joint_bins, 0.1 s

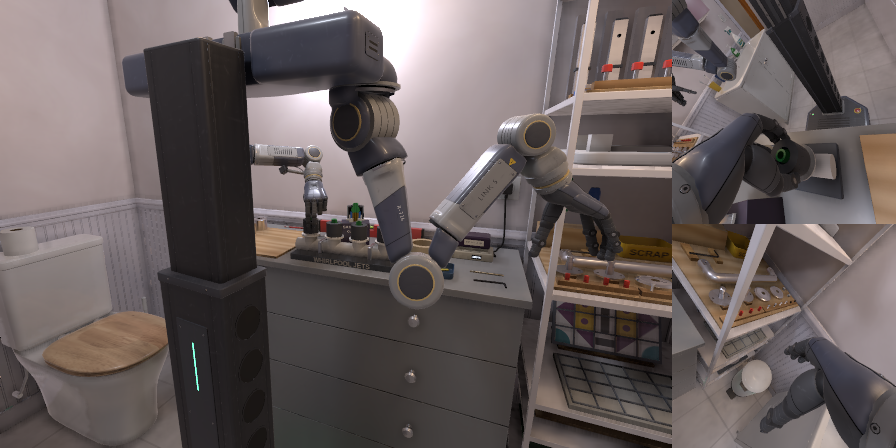R joints 103 29 -30 118 22 -105 1, 209 -566 188, 0 1 -100, 50 -87 -1, 96, tips 15 -12 123, 21 106 124, 4 106 125, -13 107 122, -28 104 102. L joints 37 76 -91 77 113 -94 -103, 415 131 124, 0 -1 -100, 81 59 0, 45, tips 16 -15 124, 24 -75 125, 7 -75 125, -10 -42 56, -22 -41 51. Torso joints 680. Base. Camera -524 -485 388, 85 47 -24, 48 -88 -1

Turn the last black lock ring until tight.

128 128 128 128 128 128 128 255 128 128 128 128 128 128 128 128 128 128 128 128 128 128 128 129 128 128 129 128 129 129 83 128 133 129 129 124 129 128 124 129 128 128 128 128 128 128 128 128 128 128
